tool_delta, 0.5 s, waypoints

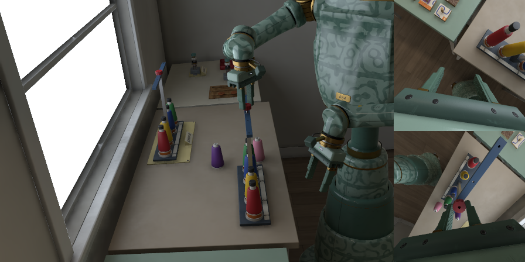R 98 579 1314, 0 100 -1, -73 -1 -68, 29. L 275 761 1105, -32 94 -11, -30 1 95, 70. Base. Camera 936, -5 45 89, 99 11 0

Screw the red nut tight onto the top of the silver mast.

R500501515500500500496 L500501500 B500500500
